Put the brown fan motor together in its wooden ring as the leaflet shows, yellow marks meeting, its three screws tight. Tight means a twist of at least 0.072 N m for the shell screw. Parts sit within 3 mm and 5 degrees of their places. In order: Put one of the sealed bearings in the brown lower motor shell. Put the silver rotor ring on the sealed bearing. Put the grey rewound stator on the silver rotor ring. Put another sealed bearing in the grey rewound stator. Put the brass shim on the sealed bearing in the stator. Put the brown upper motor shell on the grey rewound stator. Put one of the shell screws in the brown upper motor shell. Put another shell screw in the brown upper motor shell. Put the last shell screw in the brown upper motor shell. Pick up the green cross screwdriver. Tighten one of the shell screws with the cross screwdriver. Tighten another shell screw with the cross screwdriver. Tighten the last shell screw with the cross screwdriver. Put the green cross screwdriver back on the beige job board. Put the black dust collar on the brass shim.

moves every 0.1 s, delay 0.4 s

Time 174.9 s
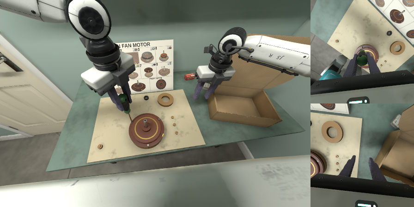C554 R556602334500600500600500509050e614534286 L469580307500600500558500581032e409482274

L499503500500549499500
L500503500500556500500
L500503500500558500500e492517508
L500503501499559500500
L500503500500559499500e492516506
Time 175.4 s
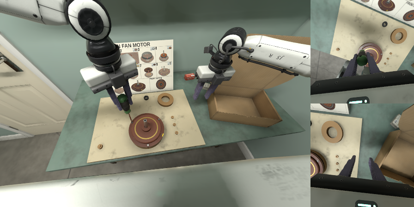C554 R556602334500600500600500509050e614534286 L469580307500600500585500553032e407485275

L499502500500559499500
L500502500500559499500e493515505
L500502501500559500500
L500502500500559500500e496514505
L500502500499559499500
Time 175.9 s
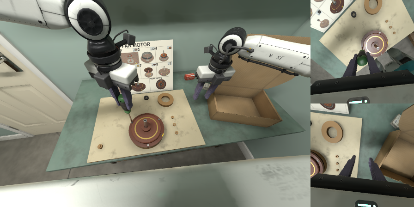C554 R556602334500600500600500509050e614534286 L469580307500600500580500440032e401495280

L500502500499559499500e495513504
L500502500500559499500
L500502500500559499500
L500502500500559500500e498513504
L500502500500559500500e498509502
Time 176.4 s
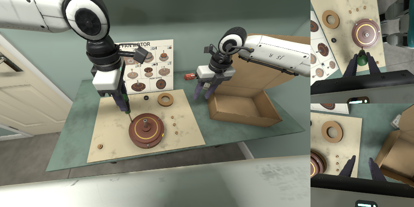C554 R556602334500600500600500509050e614534286 L469580307499600500493500400032e399501282

L500502500500559499500
L500502500499559499500e498511503
L500502500499559500500
L500502500500559500500e497510502
L500502500500555499500
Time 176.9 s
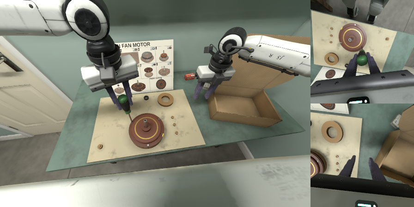C554 R556602334500600500600500509050e614534286 L469580307499600500404499473032e398508284

L499502500499534499500
hold
L500502500500502500500
L500502500500501500500
L500501500500500500500
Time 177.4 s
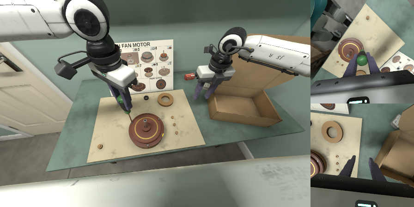C554 R556602334500600500600500509050e614534286 L469580307499600500423499564032e397512285

L500498500500494500500
L500495500500485500500
L500495500500467500500e500490497
L500497500500451500500e500488496
L500499500500445500500
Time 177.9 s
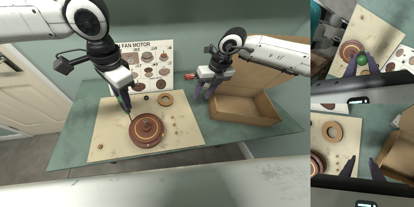C554 R556602334500600500600500509050e614534286 L469580308499600500430500571032e397513285

L499500500500444500500e501490497
L499499500500444500500
L500499500501443500500
L500500500500443501500e502488496
L500500500500444501500
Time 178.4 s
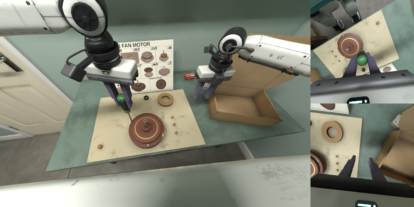C554 R556602334500600500600500509050e614534286 L469579307500600499400500499032e398507284

L500500500500444500500e503488496
L500500500500443500500
L500499500500443500500e504488496
L500500500500443500500
L500500499500444500500e505487495
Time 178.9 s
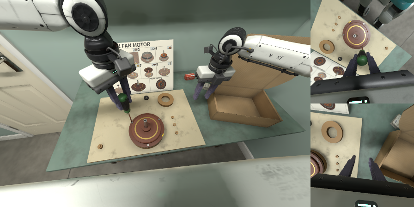C555 R556602334500600500600500509050e614534286 L469579307500600500445500417032e399503282

L500500499500444500500
L500499500500443500500e507485494
L500499500500443500500
L500499500500443500500e508485494
L500500500500444500500
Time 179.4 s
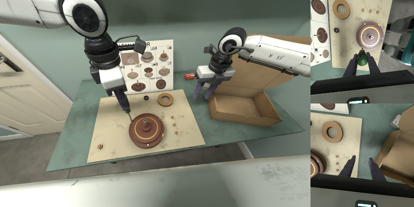C555 R556602334500600500600500509050e614534286 L469579307500600500557500418032e401495279

L501500500500444500500e510484493
L501500500500443500500
L500499500500443500500e512483491
L500500500500447500500
L500503500500468500500
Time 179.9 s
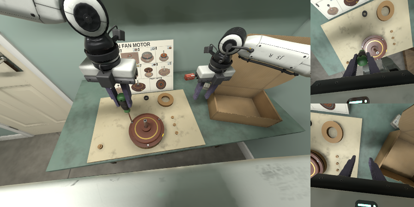C554 R556602334500600500600500509050e614534286 L469579307500600500599500513032e406486276

L500505500500490500500
L500505500500500500500
L500503499500504500500
L500503500500509500500
L500503500500516500500
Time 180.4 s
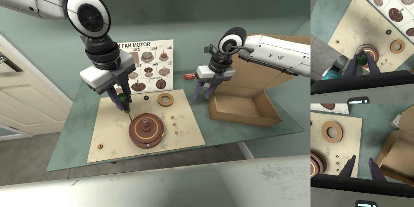C554 R556602334500600500600500509050e614534286 L469579307500600500558500581032e410481273

L499503500500527500500e494508504
L499503500500538499500
L499503500500548499500e489515507
L500503500500556500500
L500503500500559500500e490517508
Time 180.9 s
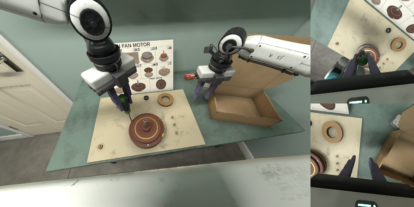C554 R556602334500600500600500509050e614534286 L469580307499600500568500574032e409482274

L500503501499559500500
L499503501499558499500e491517507
L499503500500558499500
L500502500500559499500
L500502500500559500500e495515505
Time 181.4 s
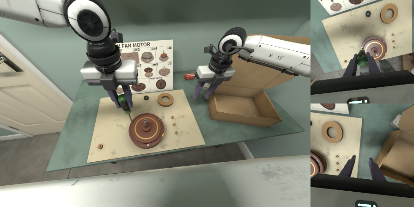C554 R556602334500600500600500509050e614534286 L469580307499600500598501480032e404491278

L500502500500559500500
L500502500500559499500e495513504
L500502500499559499500
L500502500499559499500e496513504
L500502500500559499500
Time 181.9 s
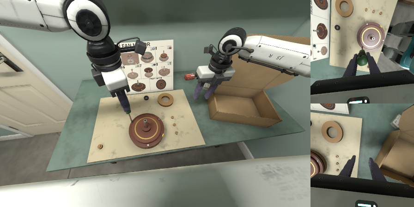C554 R556602334500600500600500509050e614534286 L469580307499600500526500404032e400499281

L500502500500559499500e496512503
L500502500500559499500
L500502500500559500500
L500502500500559500500e498511503
L500502500499559499500
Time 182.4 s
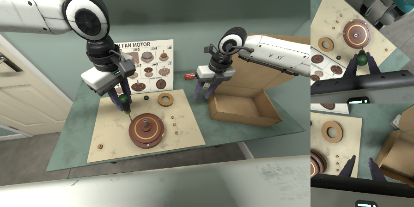C554 R556602334500600500600500509050e614534286 L469580307499600500433500426032e399504283

L500502500499558499500e498510502
L500502500499554499500
L500502500500534500500
L500502500500513500500
hold
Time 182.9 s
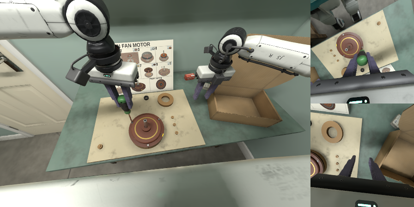C554 R556602334500600500600500509050e614534286 L469580308499600500407499538032e398511285

hold
L499498500500493499500
L499495500500484499500
L500494500500467500500e501490497
L500497500500452501500e502487497
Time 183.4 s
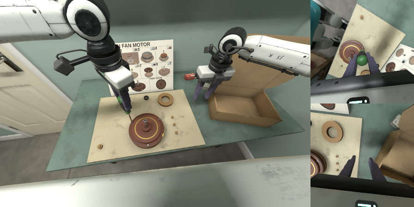C554 R556602334500600500600500509050e614534286 L469580308499600500431499572032e398512285

L501499500500445500500
L500500500500443500500e501490497
L499500500500443500500
L500500500500444500500e502488496
L500500500500444500500
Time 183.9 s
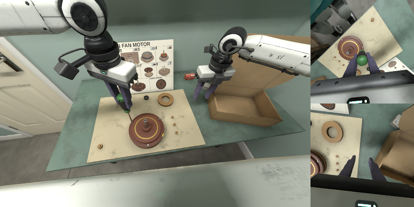C554 R556602334500600500600500509050e614534286 L469579307500600500402500521032e398508284

L500499500500443501500
L500500500500443501500e504488497
L500500500500443500500
L500499500500444500500e503487495
L499500500500444500500
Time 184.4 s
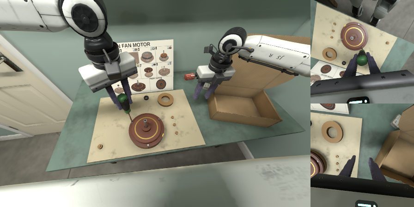C554 R556602334500600500600500509050e614534286 L469579307500600500436500423032e399502282

L500500500500443500500e505486494
L500500499500443500500
L500499499500443500500e507485494
L500499500500444500500
L500499500500444500500e509485494
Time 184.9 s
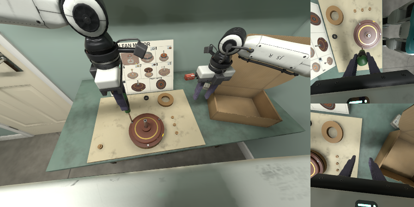C554 R556602334500600500600500509050e614534286 L469579308500600500528500404032e400497280

L500500500500443500500
L500500500500443500500e511484493
L500500500500443500500
L500499500500444500500e513483491
L500500500500448500500e507491495
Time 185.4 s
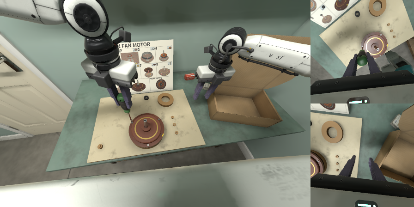C554 R556602334500600500600500509050e614534286 L469579307500600500598500480032e404489277

L501503500500467500500
L500506500e499504503
L500505500500500500500e498505503
L500503500500504500500
L500503500500509500500
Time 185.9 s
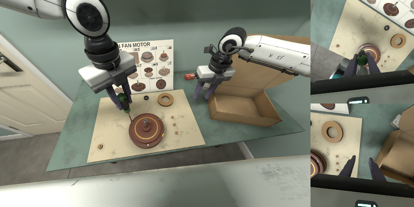C554 R556602334500600500600500509050e614534286 L469579307500600500565500576032e409481273

L499503500500516500500
L499503500500527500500
L499503500500538500500e492511506
L499503500500549500500
L500503500500556500500e490516507
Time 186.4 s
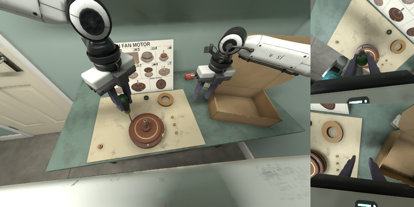C554 R556602334500600500600500509050e614534286 L469580308500600500562500578032e409483274

L500503500500558500500
L499503501499559500500e492516507
L499503501499559499500
L499503500500559499500e492515505
L500502500500559500500
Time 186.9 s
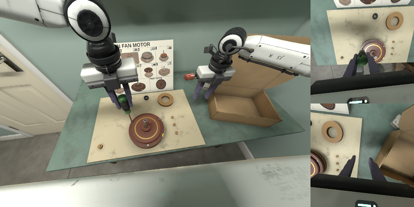C554 R556602334500600500600500509050e614534286 L469580307499600500599500513032e405489277

L500502500500559500500
L500502500500559500500e495514505
L500502500500559499500
L500502500499559499500e495512503
L500502500499559500500
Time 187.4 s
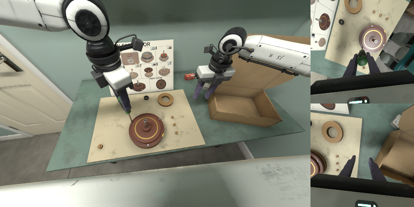C554 R556602334500600500600500509050e614534286 L469580307500600500556500417032e401497281

L500502500500559500500e498512504
L500502500500559499500
L500502500499559499500e497511503
L500502500499559500500
L500502500500559500500
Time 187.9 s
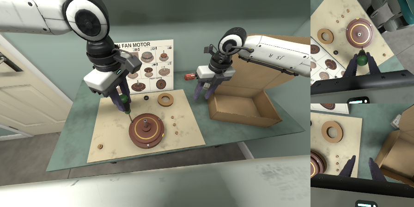C554 R556602334500600500600500509050e614534286 L469580307499600500451500413032e399504283

L500502500500559499500e498510502
L500502500499559499500
L500502500500555500500
L500502500500534500500
L500502500500512499500
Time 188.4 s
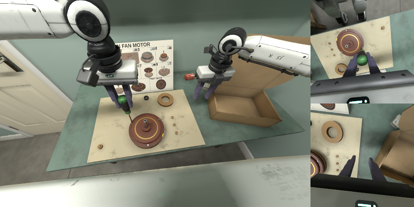C554 R556602334500600500600500509050e614534286 L469581308499600500400499506032e398510285

Le499497498
L500502500
hold
L500501500500499500500
L500498500500494500500
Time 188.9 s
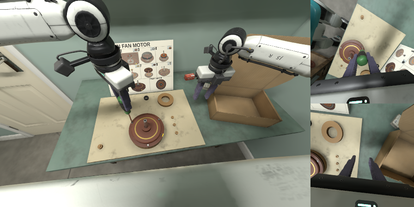C554 R556602334500600500600500509050e614534286 L469581308500600500430500572032e397514286

L500495500500485500500
L500494500500467500500
L500497501500452500500e501492498
L500500500500445500500
L500500500500443500500e502490497
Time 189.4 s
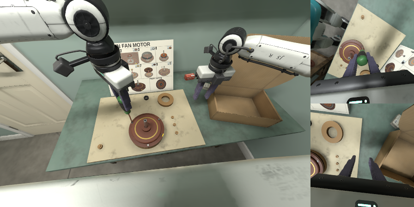C555 R556602334500600500600500509050e614534286 L469580307500600500427500569032e397512285

L500499500500444500500
L500499500500444500500e502489497
L499500500500443500500
L500500500500443500500e503488496
L500500500500443501500
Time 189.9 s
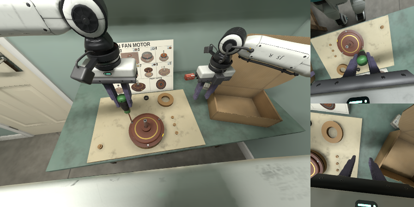C555 R556602334500600500600500509050e614534286 L469579308500600500403500478032e398507283

L500499500500444501500e504487496
L500500499500444500500
L500500499500443500500e503487495
L500500500500443500500
L500499500500443500500e505487495
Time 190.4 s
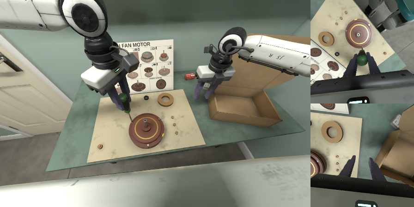C554 R556602334500600500600500509050e614534286 L469579308499600500474500403032e399500281

L500500500500444500500
L500500500500444500500e507485494
L500500500500443500500
L500499500500443500500e508484493
L500499500500444500500
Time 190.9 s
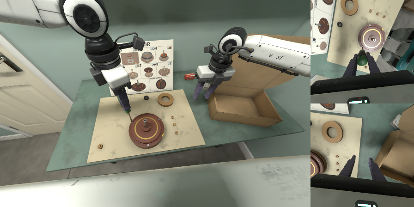C555 R556602334500600500600500509050e614534286 L469579307500600500574500433032e402494279

L501499500500443500500
L501500500500443500500e512483491
L500500500500448500500
L500502500500468500500
L500506500500489500500
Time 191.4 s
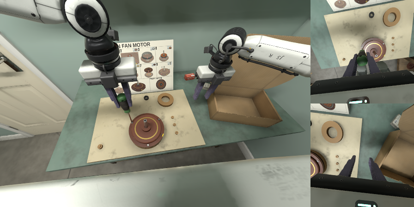C554 R556602334500600500600500509050e614534286 L469579307500600500594500534032e406485275

L499506500500500500500
L500503499500504500500
L500503500500509500500
L500503500500516500500
L500503500500527500500e495507504
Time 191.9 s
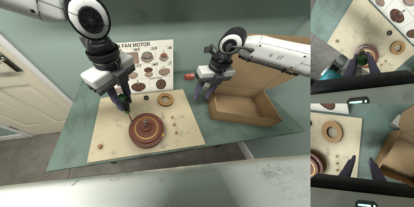C554 R556602334500600500600500509050e614534286 L469580307500600500557500582032e410481273

L499503500500538500500
L499503500500549500500
L499503500500556500500e489517508
L499503501500558500500
L500503501500559500500e492516507
